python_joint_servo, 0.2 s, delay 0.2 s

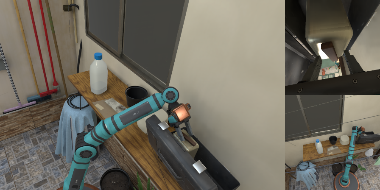R joints 72 8 48 -39 97 47, 121 -647 1407, -49 -51 -71, 72 -69 0, 56. Camera -569 -416 2133, 80 2 -60, 11 -99 11
arm.servo_j([1.264, 0.141, 0.832, -0.674, 1.688, 0.816])
arm.gripper.move(0.056)

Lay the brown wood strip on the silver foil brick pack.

arm.servo_j([1.217, 0.160, 0.741, -0.698, 1.766, 0.805])
arm.gripper.move(0.058)
